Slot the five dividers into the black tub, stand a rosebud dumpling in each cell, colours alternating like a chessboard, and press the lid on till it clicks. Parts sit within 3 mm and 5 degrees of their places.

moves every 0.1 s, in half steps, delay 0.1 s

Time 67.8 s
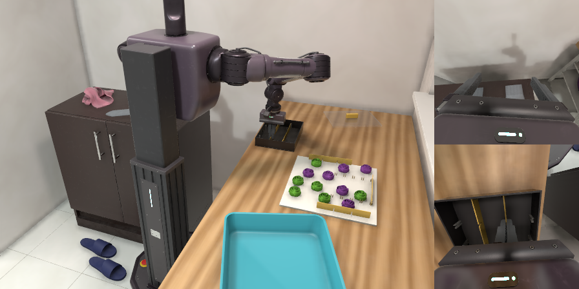C528 R558700627501600501407500536001e584598566 L455648727522566572588518456110e427662618

hold
R498498500500500500500
hold
hold
hold
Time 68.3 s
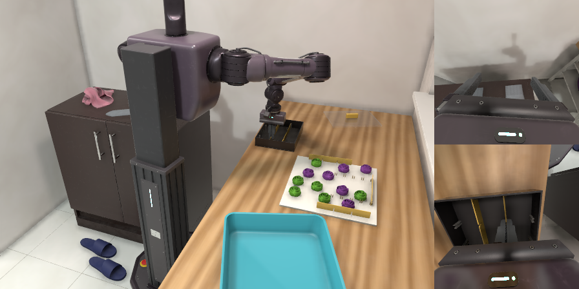C528 R558700627500600501407500536001e584598566 L455648727522566572588518456110e427662618

R498498498
hold
hold
hold
R498498498500500500514
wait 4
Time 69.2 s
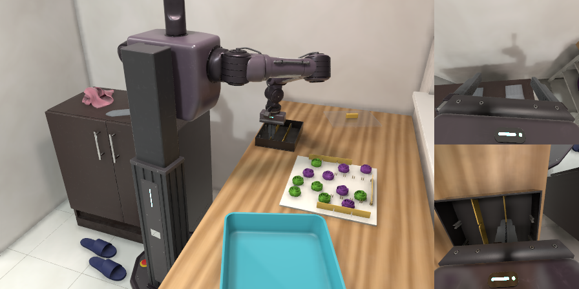C528 R558700627500600501407500536007e584598566 L455648727522566572588518456110e427662618

hold
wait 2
R500470500498500500500
R500440498
R504422480500494500500
